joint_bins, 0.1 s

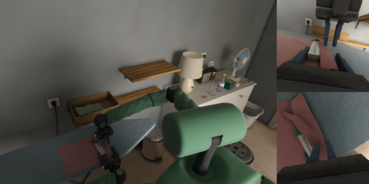R joints 88 19 -103 101 -95 83 83, 704 72 26, 0 -11 -99, 0 -99 11, 22. L joints 47 42 -92 124 -45 -85 -83, 663 93 -4, 100 0 0, 0 -100 0, 88. Torso joints 727. Base. Camera -119 344 975, 72 -45 -53, -50 -86 4

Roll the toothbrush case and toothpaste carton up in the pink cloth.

128 128 128 128 128 128 128 51 128 128 128 128 128 128 128 203 128 128 128 128
